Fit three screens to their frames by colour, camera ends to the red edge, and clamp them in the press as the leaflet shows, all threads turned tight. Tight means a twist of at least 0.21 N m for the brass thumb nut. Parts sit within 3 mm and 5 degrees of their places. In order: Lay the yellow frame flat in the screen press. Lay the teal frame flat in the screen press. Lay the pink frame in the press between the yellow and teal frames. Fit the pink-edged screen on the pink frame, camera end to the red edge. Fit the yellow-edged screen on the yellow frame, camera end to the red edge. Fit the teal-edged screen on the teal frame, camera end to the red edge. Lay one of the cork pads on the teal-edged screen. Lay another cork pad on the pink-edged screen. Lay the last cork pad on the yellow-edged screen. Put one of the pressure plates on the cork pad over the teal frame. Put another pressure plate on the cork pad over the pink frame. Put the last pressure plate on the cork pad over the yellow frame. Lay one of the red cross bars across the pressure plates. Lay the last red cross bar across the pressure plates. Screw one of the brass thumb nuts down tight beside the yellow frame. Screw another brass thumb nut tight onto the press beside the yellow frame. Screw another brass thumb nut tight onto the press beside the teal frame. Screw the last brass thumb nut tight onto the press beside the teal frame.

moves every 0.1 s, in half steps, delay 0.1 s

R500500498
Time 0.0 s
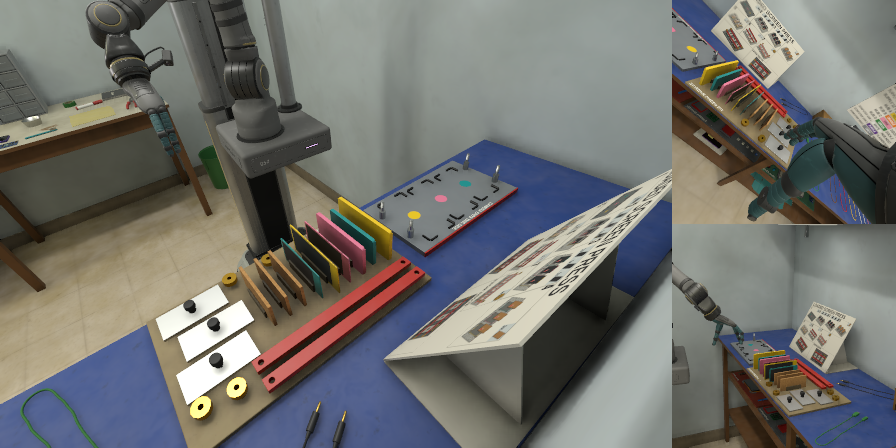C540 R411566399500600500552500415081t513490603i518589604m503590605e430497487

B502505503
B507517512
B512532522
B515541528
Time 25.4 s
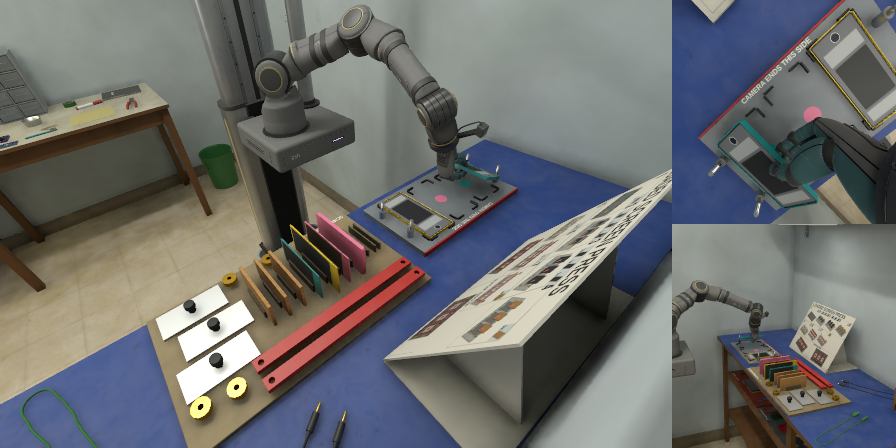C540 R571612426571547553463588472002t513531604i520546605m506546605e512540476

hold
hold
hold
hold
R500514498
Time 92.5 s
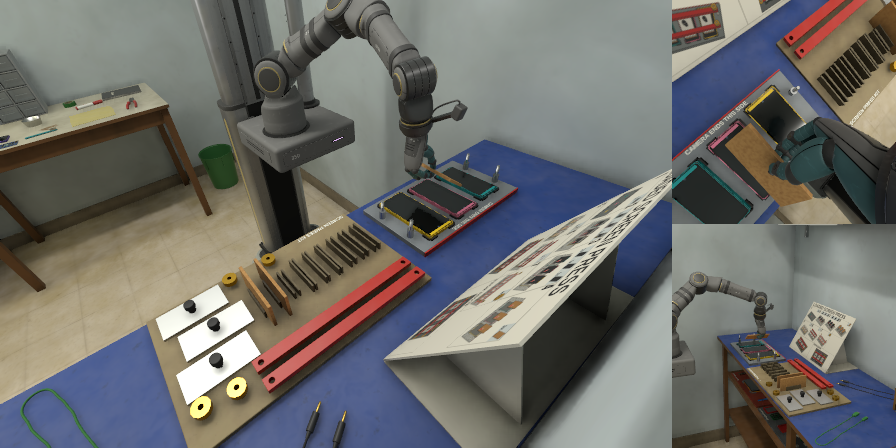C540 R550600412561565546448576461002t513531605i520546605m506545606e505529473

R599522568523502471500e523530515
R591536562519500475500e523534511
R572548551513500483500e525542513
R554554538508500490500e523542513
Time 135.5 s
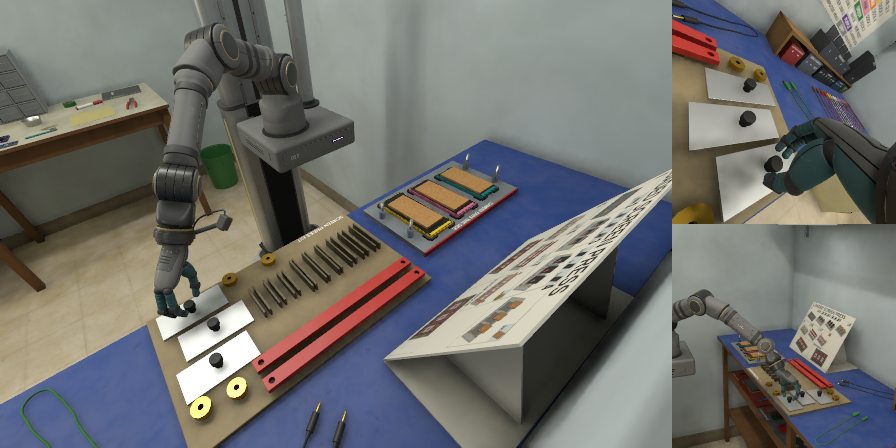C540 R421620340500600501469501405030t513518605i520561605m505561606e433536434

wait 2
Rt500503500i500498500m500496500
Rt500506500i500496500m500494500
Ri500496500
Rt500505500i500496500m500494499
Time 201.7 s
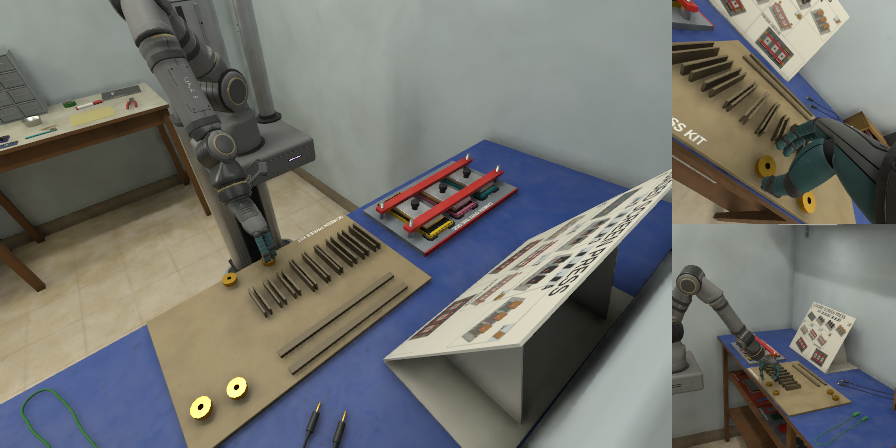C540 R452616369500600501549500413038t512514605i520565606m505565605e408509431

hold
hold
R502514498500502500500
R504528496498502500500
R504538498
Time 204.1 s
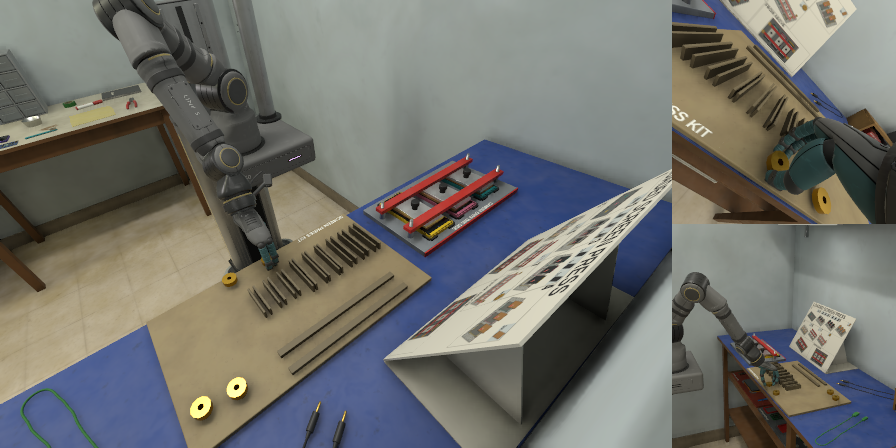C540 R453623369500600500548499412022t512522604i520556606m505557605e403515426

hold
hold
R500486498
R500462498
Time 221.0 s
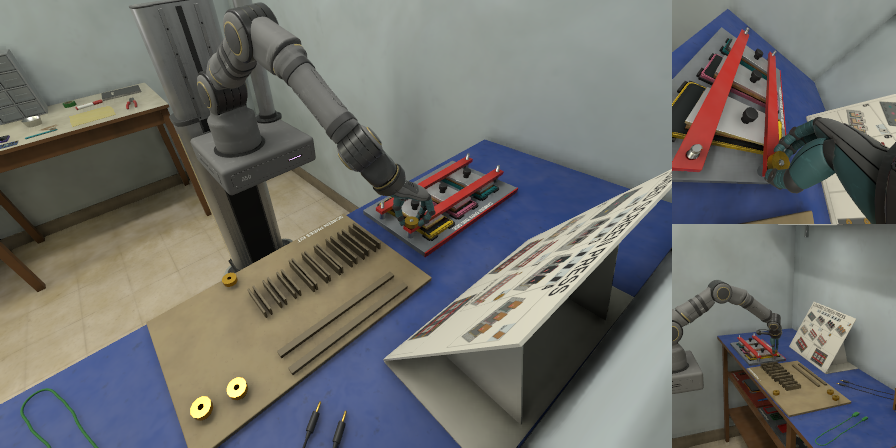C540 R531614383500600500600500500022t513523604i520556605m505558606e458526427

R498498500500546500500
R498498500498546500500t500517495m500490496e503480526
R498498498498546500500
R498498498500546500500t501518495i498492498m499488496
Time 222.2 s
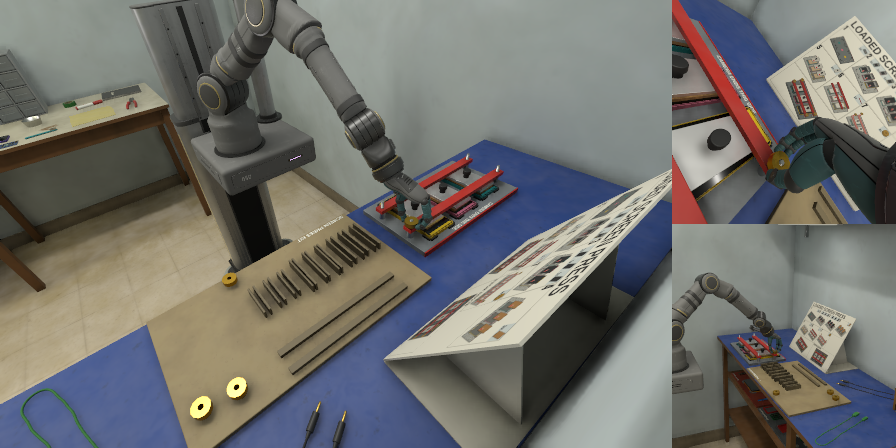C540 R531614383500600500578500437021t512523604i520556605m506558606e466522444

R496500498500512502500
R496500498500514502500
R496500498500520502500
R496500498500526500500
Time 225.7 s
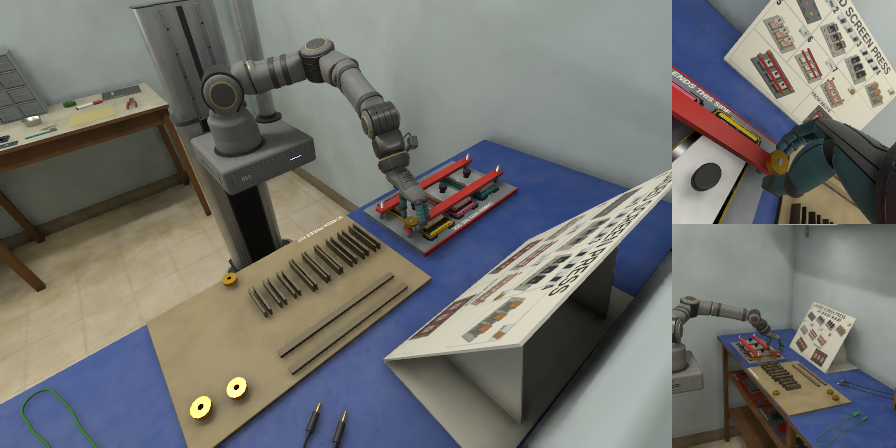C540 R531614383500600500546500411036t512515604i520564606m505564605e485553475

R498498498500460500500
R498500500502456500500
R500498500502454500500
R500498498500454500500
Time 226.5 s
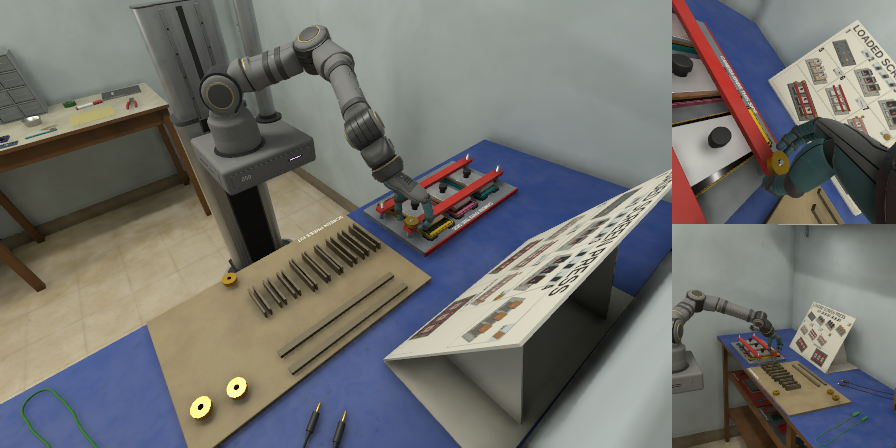C540 R531614383500600500585500447036t512515604i520564606m505564605e484545465

R498498498500454500500
R498500498500454500500
R500500500502454500500
R498500500502454500500
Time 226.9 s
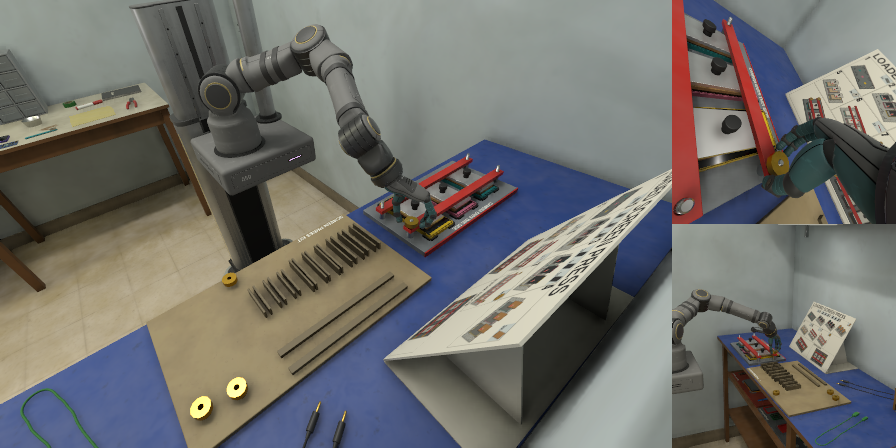C540 R531614383500600500596500472036t512515604i520564606m505564605e483545458

R498498500502454500500e496512460
R498498500502454500500
R500498498500456500500
R500500498500456498500
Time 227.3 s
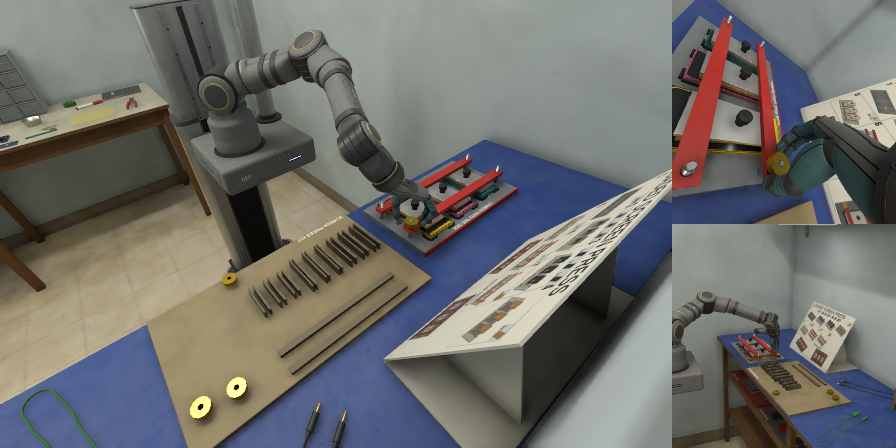C540 R531614383499600500600501500036t512515604i520564606m505564605e482547451

R498500498500462498500
R498500498502468500500
R498500500502478500500
R500500500502486500500
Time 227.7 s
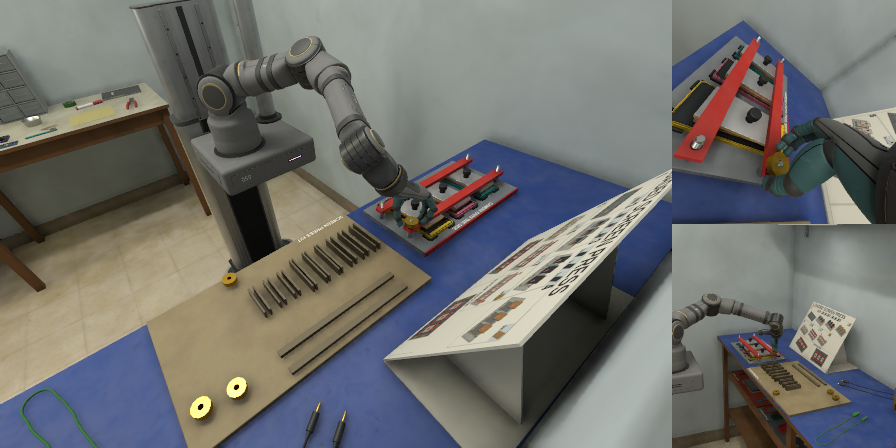C540 R531614383500600500598500521036t512515604i520564606m505564605e481548445

R498498500500492500500
hold
R498498498500498500500
hold
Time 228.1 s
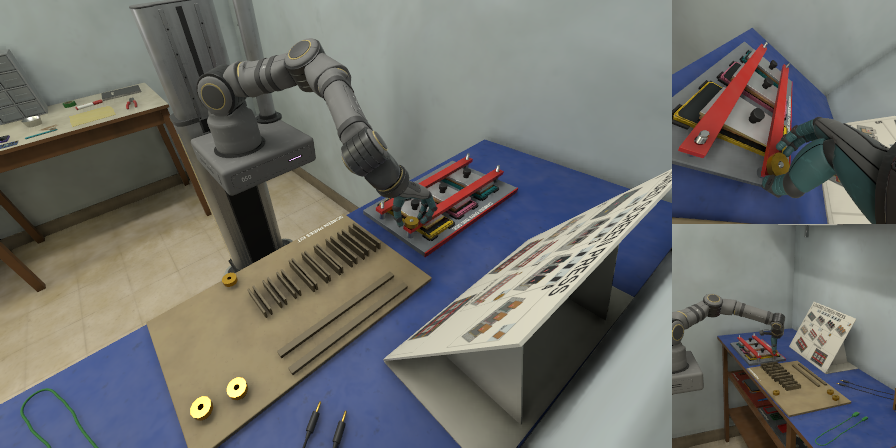C540 R531614383499600500597500524036t512515604i520564606m505564605e481549445

hold
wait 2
Rt500506500i500494500m500495500
hold
R498498500498500498500i500494500m500495500
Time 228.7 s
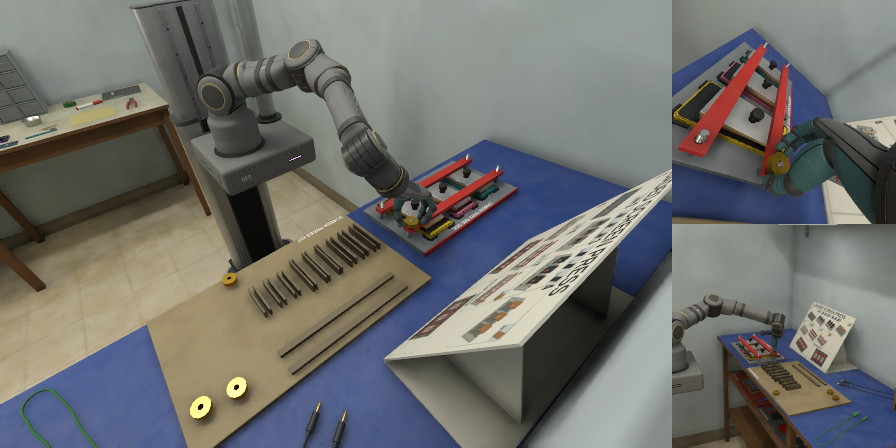C540 R531614383500600500597500524029t512519605i520560606m505561605e481549444

Rt500505500i500494500m500495500
R500498500500502498500t500499500i500494500m500495500
R500500500500504500500i500494500m500495500
R500500500500506500500t501505499i500498499m500498499
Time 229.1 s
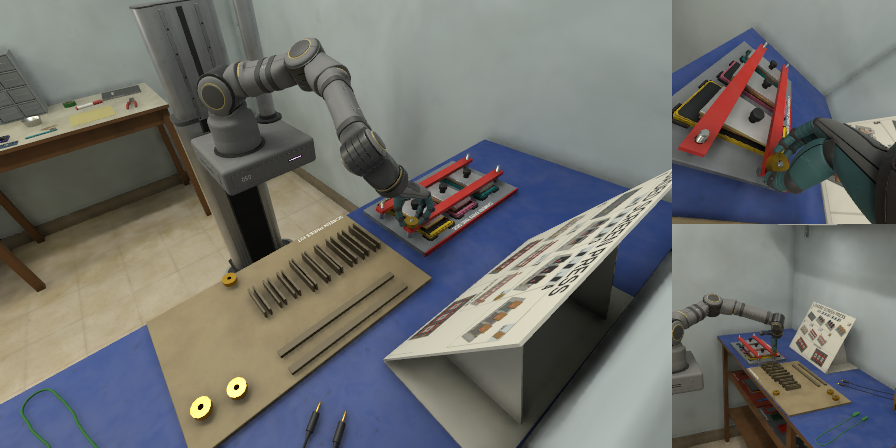C540 R531614383500600500597500523024t512518605i520554606m505557606e481548445

R498500500500510500500t501516496i499496498m500496498
R498500498500516500500t502523493i499492497m500492496
R498498498500524500500t502523493i498490497m500491496
R500498498500532500500m499490496
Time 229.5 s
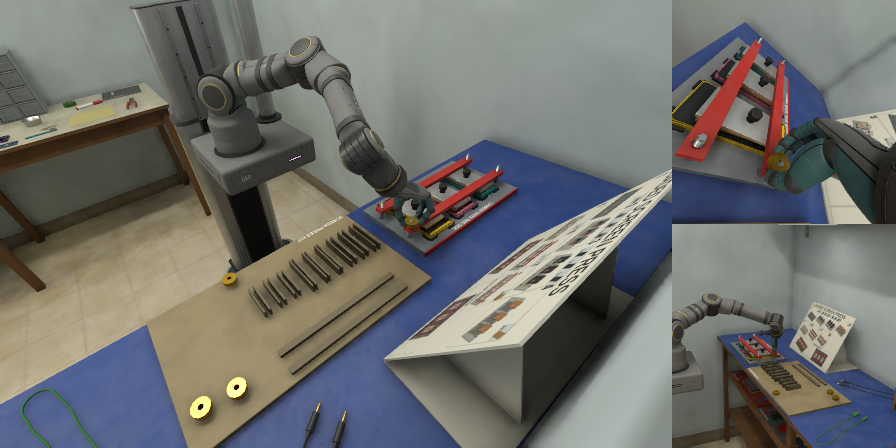C540 R531614383500600500599500515021t512522604i520553605m506557605e481547447

R500498498500540500500
R500498498500546500500t504522493e510494544
R498498496500548500500
R498498496500548500500
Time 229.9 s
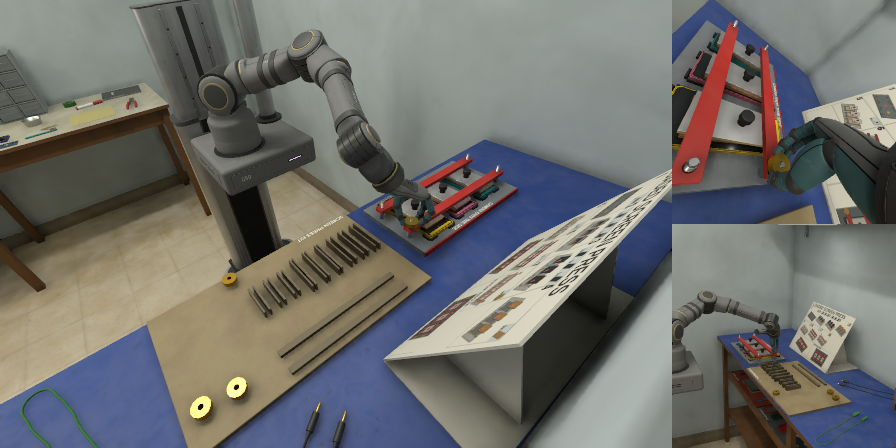C540 R531614383500600500600500490020t508522604i520552605m505557605e483546454

R498498496500546500500t509522493m500489496
R498498494498548500500
R498498494498546500500
R498498494498538500500t511521493m498487495
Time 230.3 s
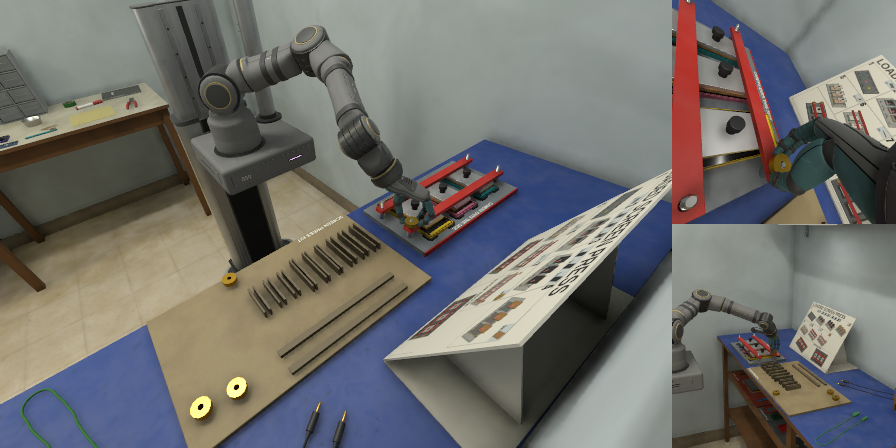C540 R531614384500600500593500464019t507523604i520551605m507558605e483544461

R496498492500526500500
R496498492500518500500t513522493i499494498
R496498492500514502500
R496498492500514502500
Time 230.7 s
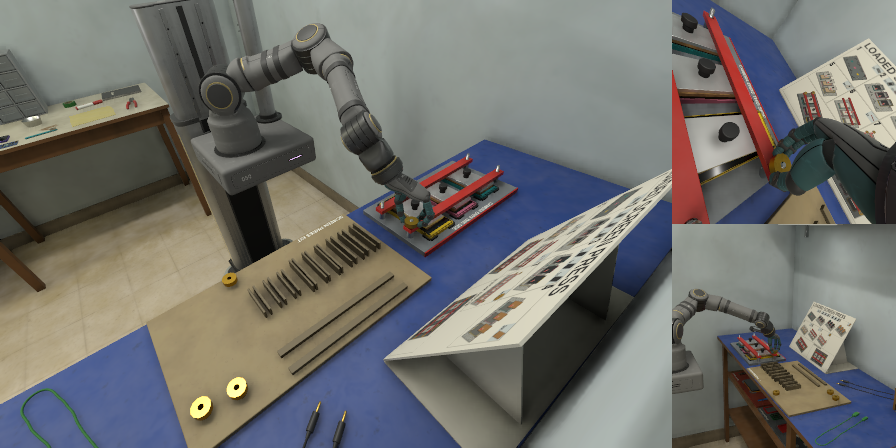C540 R531614384500600500588500453019t508523604i520551605m506558605e483544464

R496498492500516500500
R496498492498524500500t514522493
R496498494498530500500
R496498494498536500500e503512528
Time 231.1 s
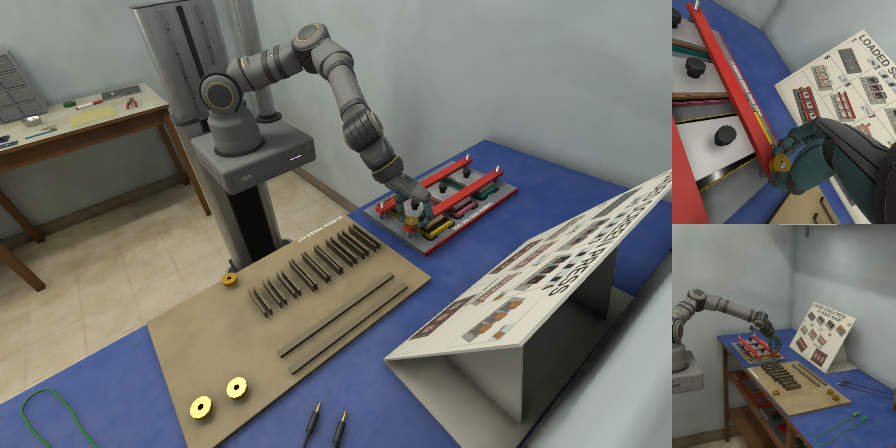C540 R532614384500600500583500444015t516526604i520550604m505558605e483545466

R492498490500538500500t504518493i498492497m499483493
R490498490500538502500t494511496m500486496
R488498491498536502500
R486498491498526502500
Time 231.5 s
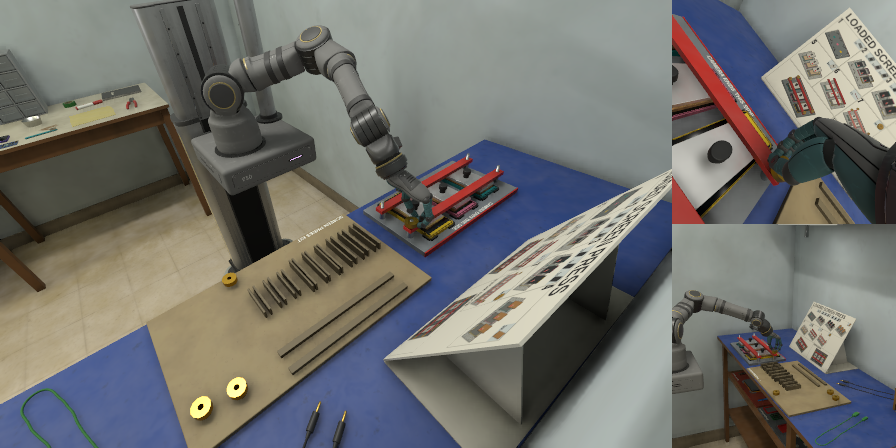C540 R533614384500600500570500428002t521538600i519547603m507557606e484547470

R486498491t494508497i499493498m498485495
hold
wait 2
R496498498500500500500
hold
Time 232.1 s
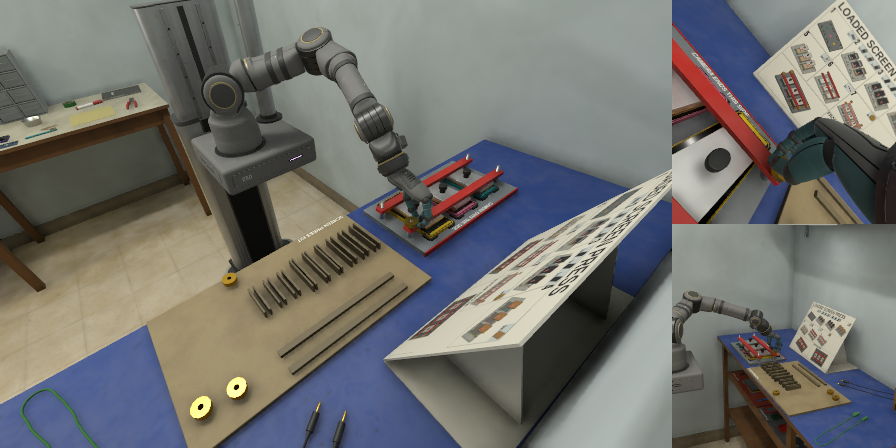C540 R533614384500600500566500425002t521537601i519546604m507557606e484547471

R496498498
Rt495510496i499493498m499485494
hold
R498498500500500500500i499492497
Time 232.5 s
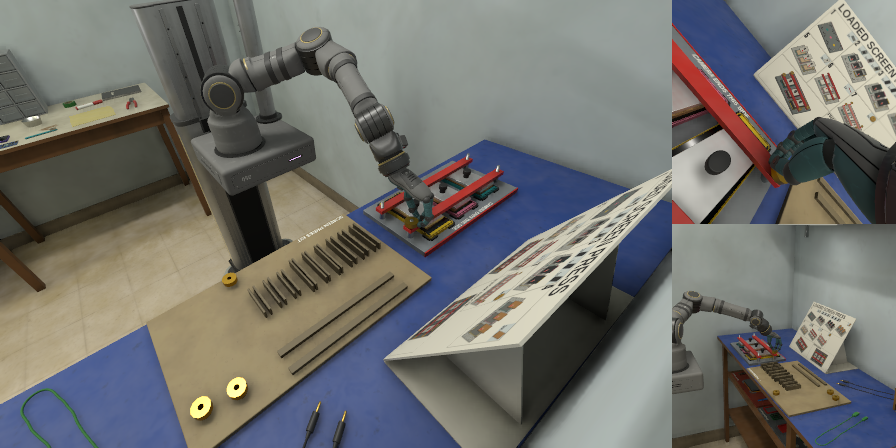C540 R533614384501600500566499425000t520539601i519546605m507555606e484547471

Rt496509496m498485494
hold
Rt497508496
hold
R490500498t497506496i499494497m498489495
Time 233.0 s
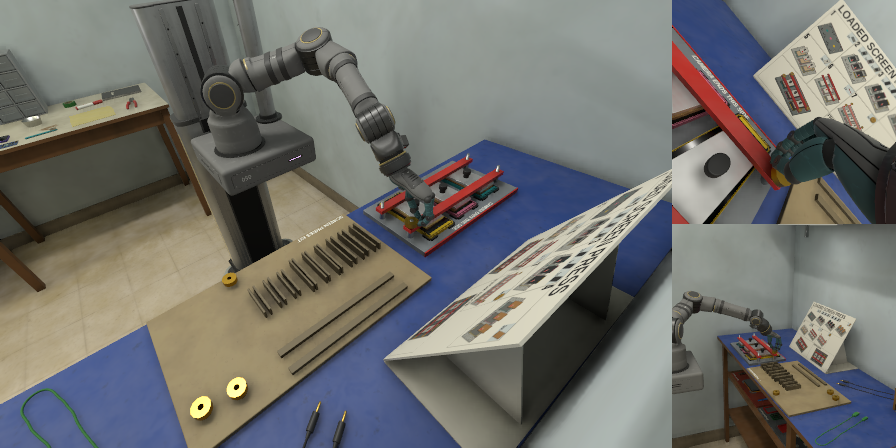C540 R534614384501600500566499425000t518540600i520546605m506552606e484547471

R480500495500504502500t496494500i500503500m499497497
R476500491t495479503i501514501m499507499
R476500491t494473504m500510499
Rt492472505i500515501m499509500
Rt489470505m500507500
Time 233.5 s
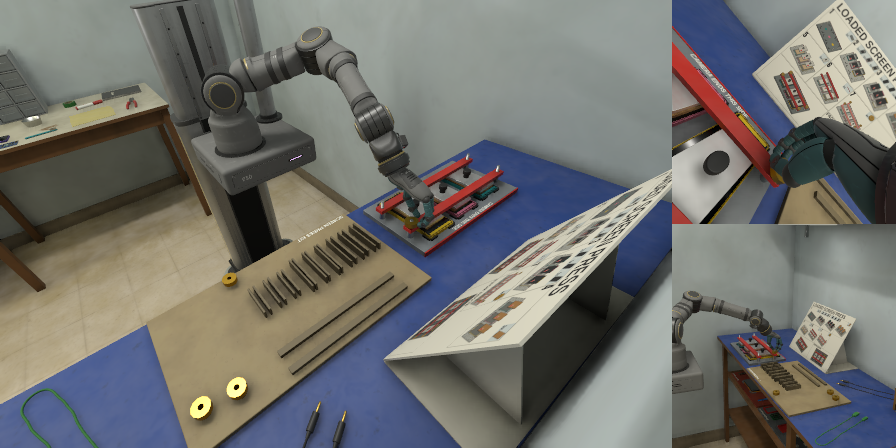C540 R532614383500600499565499424018t520529601i521558606m505561605e484547471

Rt492484501i500505500m500502500
Rt498497501
R500498500500498502500t501504500
R498498498500492500500t502506500i500499500
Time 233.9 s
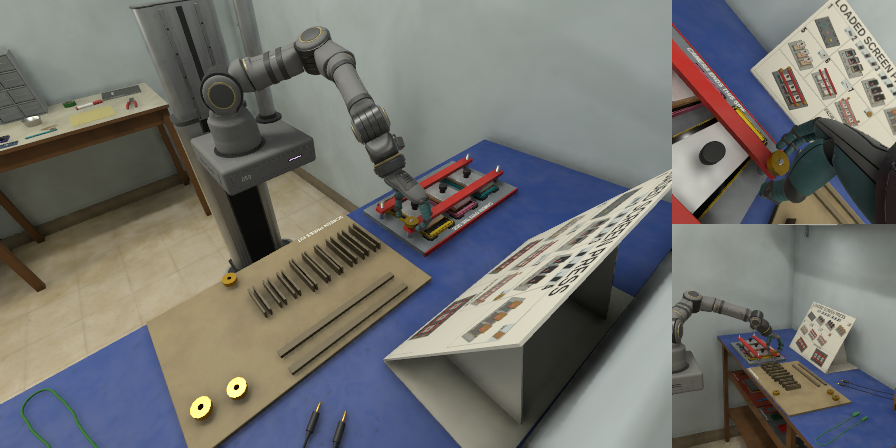C540 R531614383500600499565500424043t511509604i520565606m505564605e484547471

R498498498500482500500t502505500
R498500498500472500500
R500500498500464500500
R500500498500458500500
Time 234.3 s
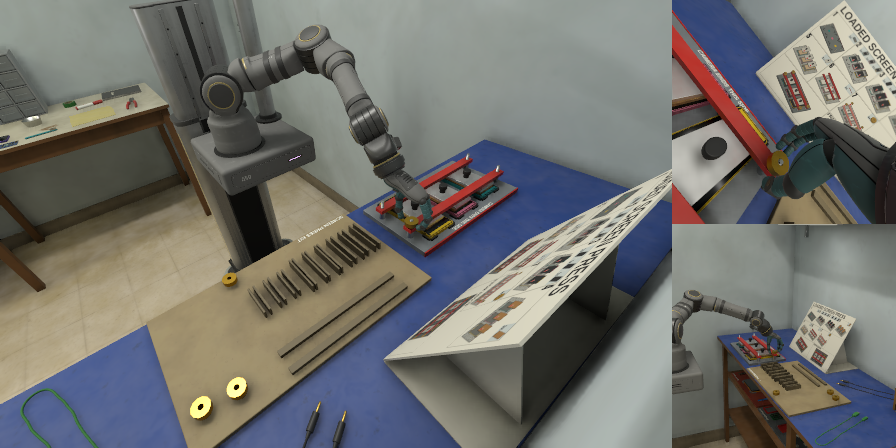C540 R531614383500600499573500432037t513514604i520564606m505564605e484545468

R498498498502456500500
R498498498502454500500e498498464
R498498500502454500500
R498500498500454498500
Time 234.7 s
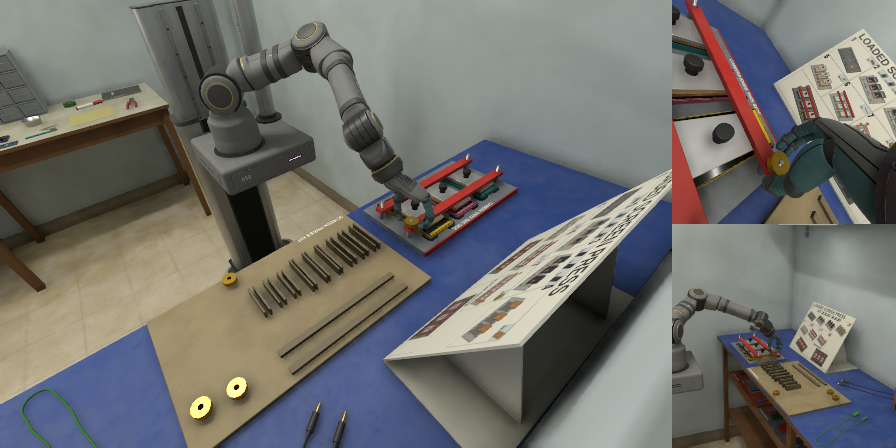C540 R531614383499600500589500454037t513515604i520564606m505564605e483544462

R498500498500454498500
R498500498500454498500
R498500498502454500500
R498500498502456500500
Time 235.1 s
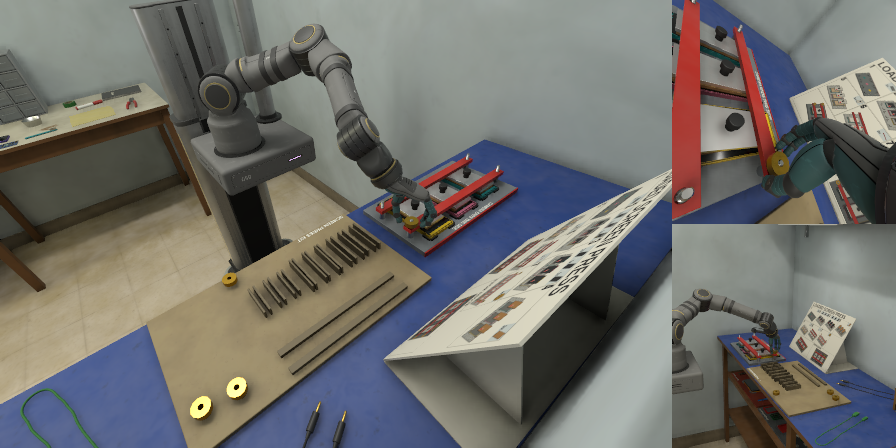C540 R531614383500600499598500480037t513515604i520564606m505564605e482544455

R498498498502456500500
R498500500500456500500
R498500498500458500500
R498500498500466500500
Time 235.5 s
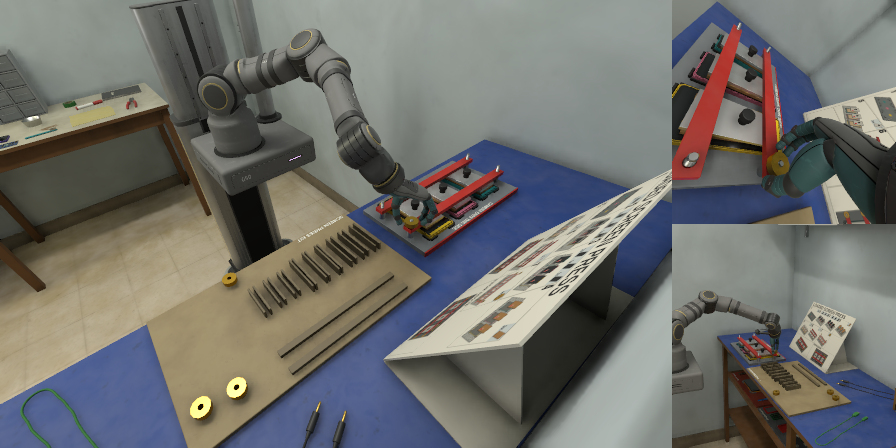C540 R531614383500600499600500507037t513515604i520564606m505564605e481546448

R500500498502474500500
R500498500500482500500
R500498498500490500500
R498498500500494500500
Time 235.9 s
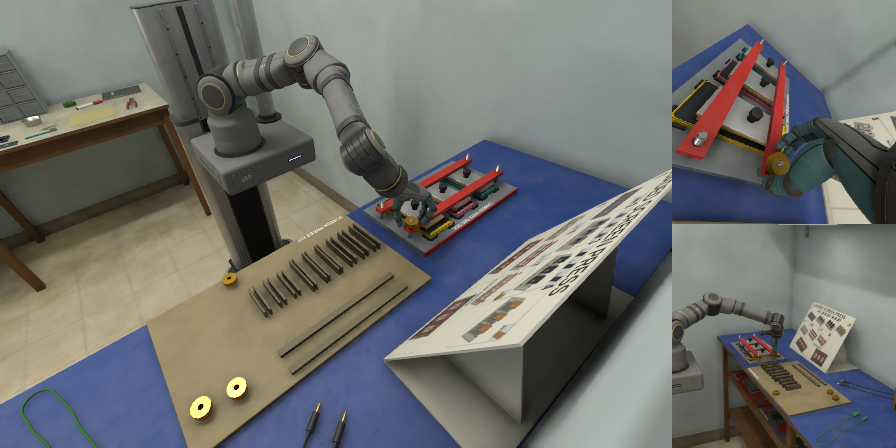C540 R531614383500600500597500523037t513515604i520564606m505564605e480547444

hold
hold
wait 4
Rt500504500i500493499m500495500
hold
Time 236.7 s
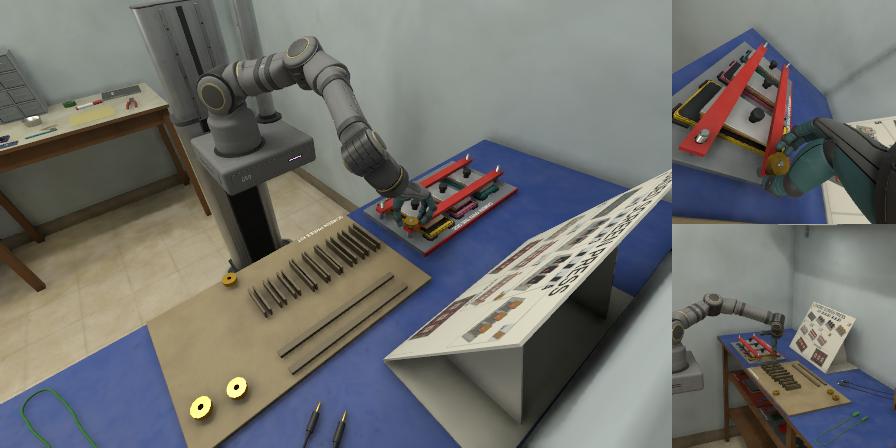C540 R531614383500600500597500524036t513515604i520564606m505564605e480547444

Rt500504500i500493499m500495500
Rt500504500i500495500m500495500
R498500498500502498500t500504500i500496500m500495500
Rt500499500i500498500m500499500e502504504
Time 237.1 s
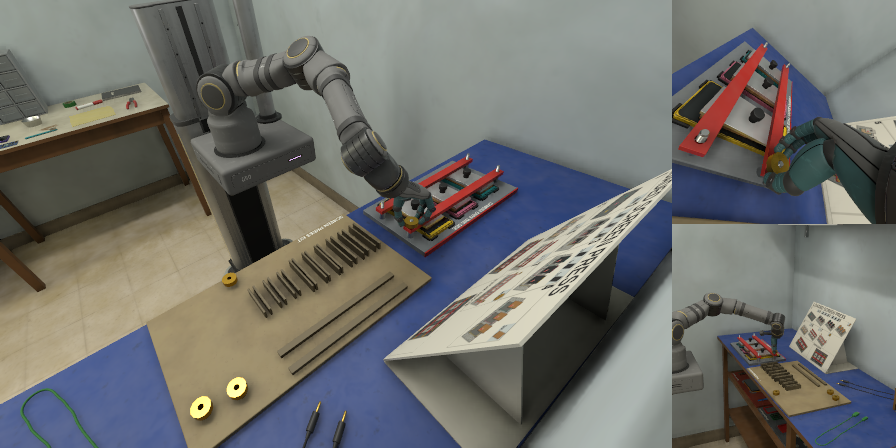C540 R531614383500600500597500524026t513519604i521556605m505558605e480547444

R498500498500506500500t500507498i499498499m500497498
R498500498500510500500t501515496i498494498m500493497
R498500500500518500500t502522494i498491497m500490496
R500498500500524500500t502520494
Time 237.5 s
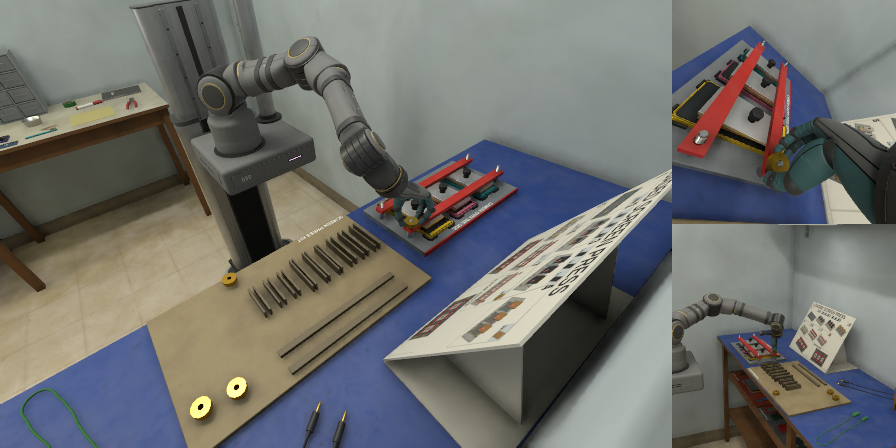C540 R531614383500600500598500520023t513521604i520555605m506557605e481547446

R500498500500532500500i499490497m499489496
R500498498500540500500t501512497i499493499m499492498
R500498498500544500500t502514496i499493498
R500498498500546500500t503516495m500491497
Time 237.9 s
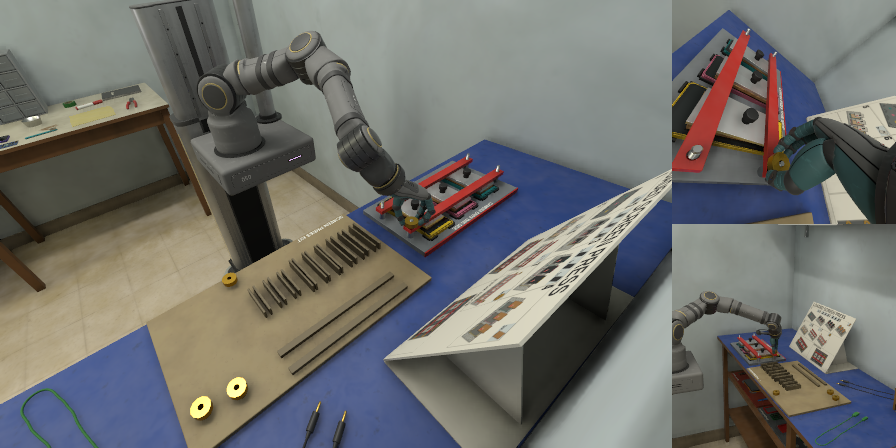C540 R531614383500600500600500500021t512522604i520554605m505557605e482545452

R498498496500546500500t504518494i498492497m500490496e508498544
R498498496500546500500t504519494m499489496
R498498496500548500500t505519494
R498498494498548500500t507518494
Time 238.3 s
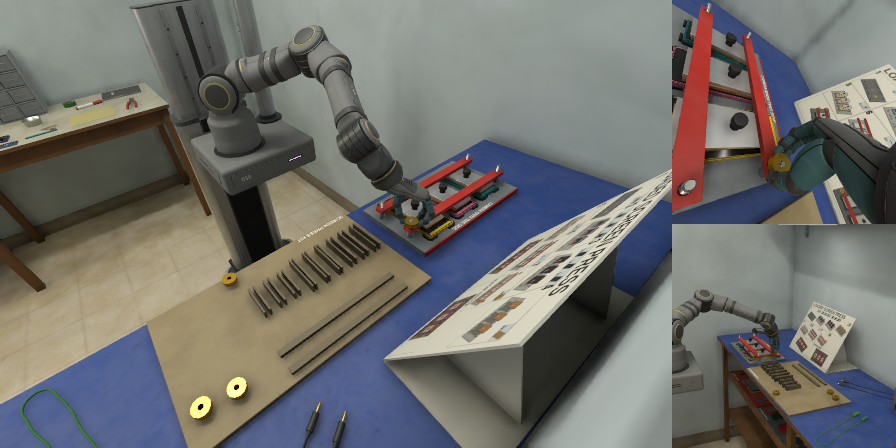C540 R531614383500600500597500474020t509523604i520552604m506557605e483544459

R498498494498544500500
R496498494498540500500
R496498492500538500500t510519494m499487495
R496498492500536500500
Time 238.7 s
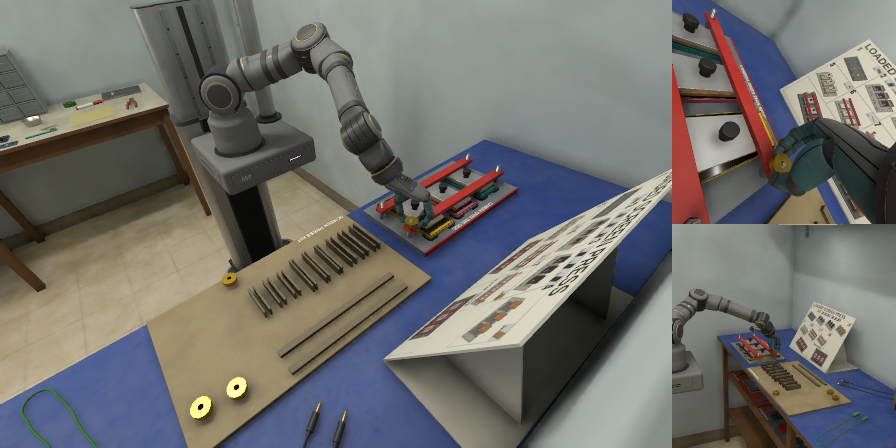C540 R531614384501600500587499451019t507523603i520551604m505559605e483544465

R494498490500530502500
R491498488498522502500t505518495i499495499m499484494
R491498488498516502500t501515495m499483494
R489498488498516500500
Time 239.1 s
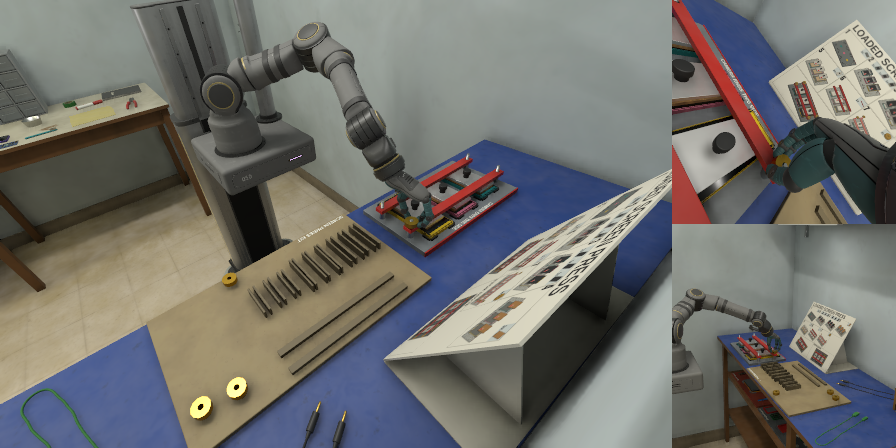C540 R532614384500600500579500438014t516527603i519549604m506558605e483544468

R489498488500516500500
R489498488500516500500
R489498488500522502500
R489498488498528502500
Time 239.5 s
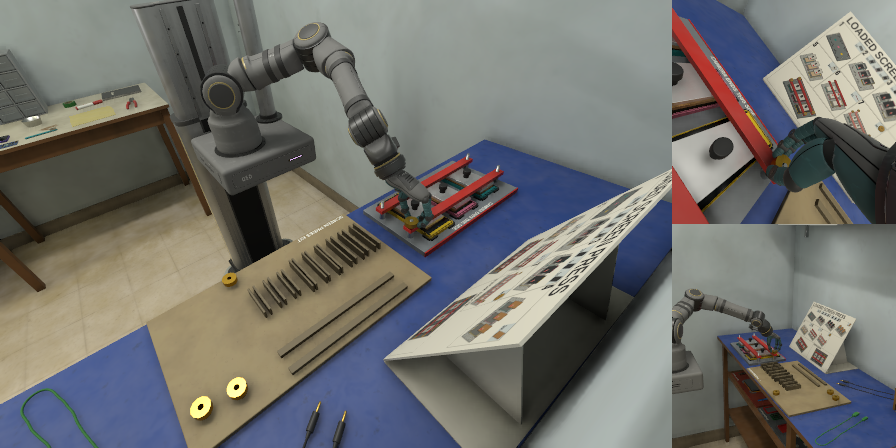C540 R532614384501600500574500432014t515526603i519548604m507558606e483545469

R489498488498524502500
Rt498514495i499496499m498487495
hold
Ri500497499
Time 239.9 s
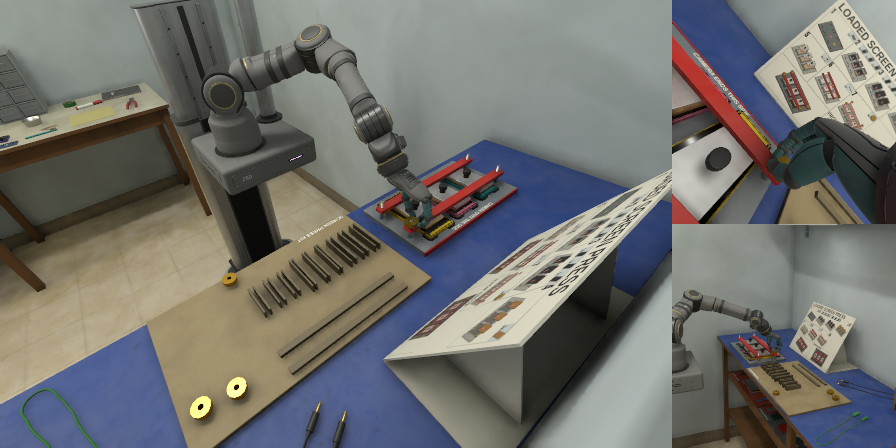C540 R533614384501600500566500425007t518533602i519546603m507557606e484546471

hold
R498498498500500500500
hold
Rt497512495i499496499m498485495
Rt498512495i499496499
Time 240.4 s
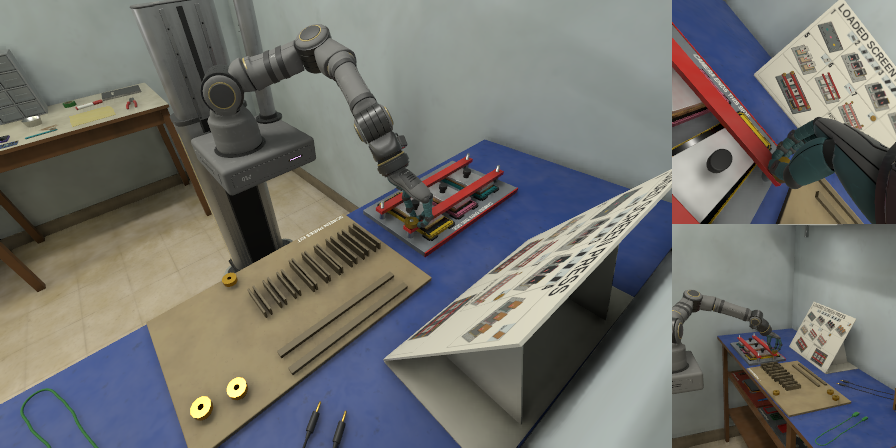C540 R533614384501600500566499425004t517533602i519544603m506556606e484546471

Rm499485495
R498498500500500500500t499512495
Rt499513495i500496499m499485494
hold
R496500498m499485494
hold
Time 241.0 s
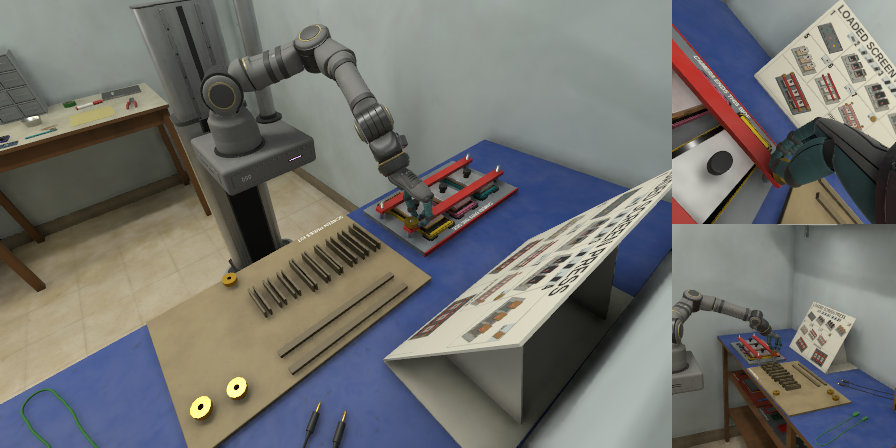C540 R534614384501600500566499425001t517535602i520543604m506555606e484546471

R498498500500500500500t498512495i498495498m498485494
Rt498512495
Rt498511495
Ri499494497m500486494
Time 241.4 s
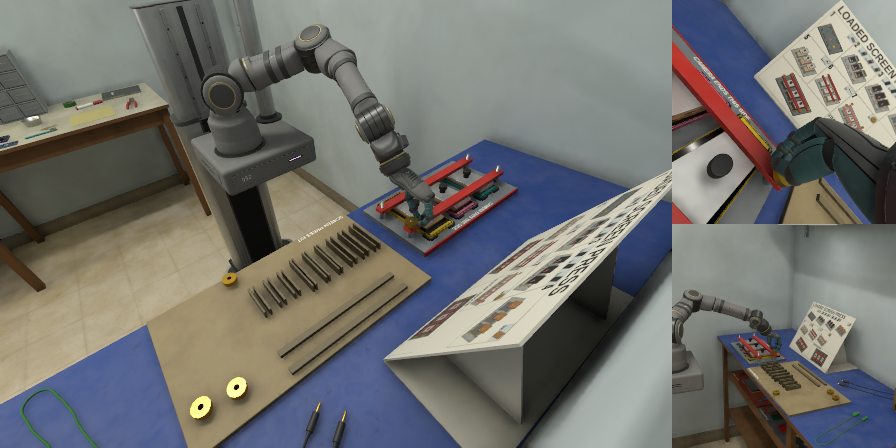C540 R534614384502600500566499425000t516538601i519545604m504553606e484546471

hold
R492500498t498508495
R482500493500502502500t498500499i500500499m499493497
R473500487500504504500t496486502i501511502m499504499
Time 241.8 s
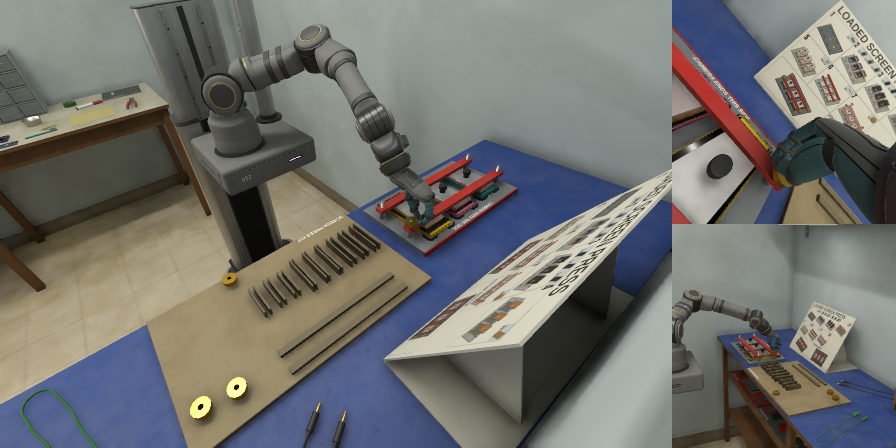C540 R534614384502600500566499425000t517538600i519546604m507552606e484546471

R471500487t496476504i501515502m500511500
Rt493473504i501514501m500511499
Rt489471504i501511500m499509499
Rt488475502m499504500
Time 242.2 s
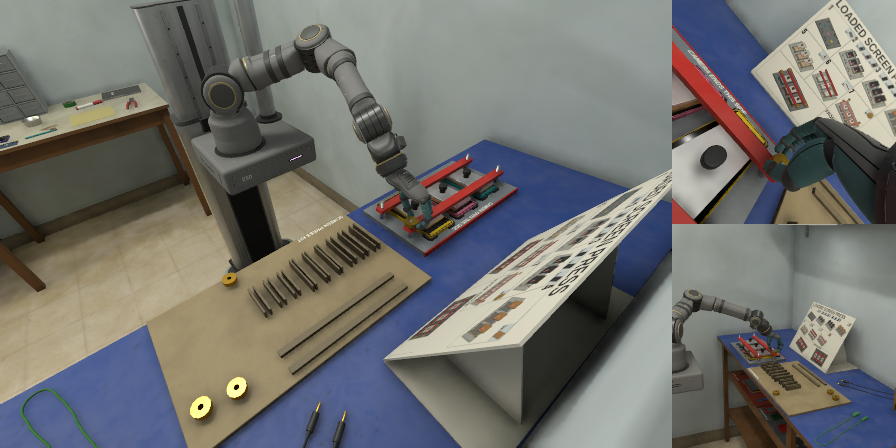C540 R531614383500600499565499424033t515517604i520562606m506564605e484545471

Rt496492500i500503500m499500500
Rt500502500
R500500498500494500500t502507500
R500498498500486500500
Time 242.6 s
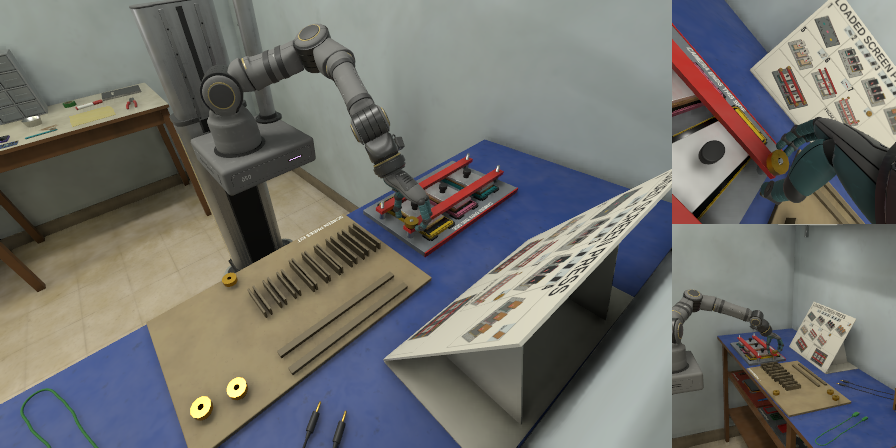C540 R531614383500600500565500424041t511511604i520565606m505564605e484545470

R500498498500476500500t502504501i500499500
R498498498500466500500
R498500498500460500500
R498500498500456500500
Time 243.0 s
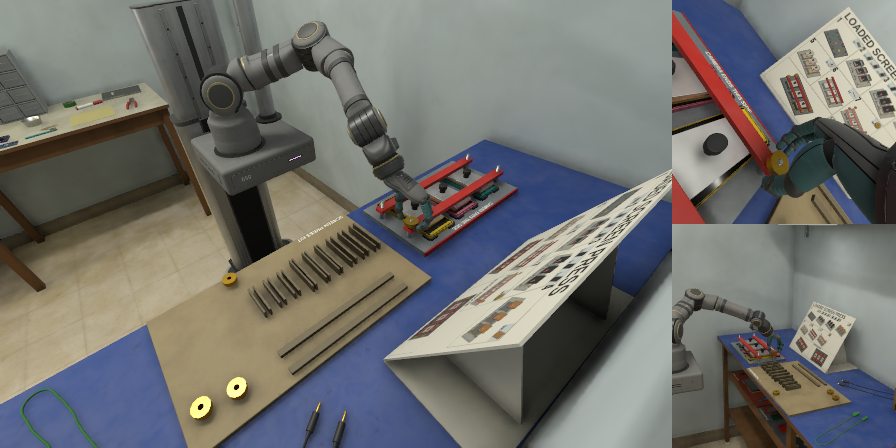C540 R531614383500600499578500437037t513515605i520564606m505564605e483543467

R498500498500454500500e498498466
R498498498502454500500
R500498498502454500500
R498500498502454500500
